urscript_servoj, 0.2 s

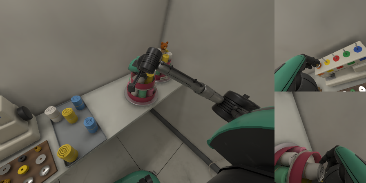R joints 45 51 -37 126 23 -89 8, 520 -243 184, 27 -53 -81, 89 45 0, 25, tips 14 18 124, 15 73 126, 6 43 69, -10 41 62, -21 40 56. L joints 113 105 -71 133 79 -97 54, 352 418 340, 1 0 -100, -86 -51 -1, 96, tips 15 12 123, 21 -106 124, 4 -106 125, -13 -107 122, -28 -104 102. Torso joints 239. Base. Head -24 39. Camera 134 -35 512, 62 -32 -72, -40 -91 5
servoj([0.7797, 0.8905, -0.6466, 2.2034, 0.4075, -1.5450, 0.1397]) # right
rq_move(189) # right
set_thumb([0.014, 0.018, 0.124]) # right
set_index([0.015, 0.073, 0.126]) # right
set_middle([0.006, 0.043, 0.069]) # right
set_ring([-0.010, 0.041, 0.062]) # right
set_little([-0.021, 0.040, 0.056]) # right
servoj([1.9789, 1.8337, -1.2361, 2.3255, 1.3806, -1.6925, 0.9380]) # left
rq_move(0) # left
set_thumb([0.015, 0.012, 0.123]) # left
set_index([0.021, -0.106, 0.124]) # left
set_middle([0.004, -0.106, 0.125]) # left
set_ring([-0.013, -0.107, 0.122]) # left
set_little([-0.028, -0.104, 0.102]) # left
set_torso([0.239])
set_base([0.000, 0.000, 0.0000])
set_head([-0.4175, 0.6806])

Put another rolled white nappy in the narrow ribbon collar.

servoj([0.7809, 0.8901, -0.6463, 2.2035, 0.4080, -1.5457, 0.1393]) # right
rq_move(180) # right
set_thumb([0.014, 0.015, 0.124]) # right
set_index([0.015, 0.075, 0.126]) # right
set_base([0.000, 0.000, -0.0002])
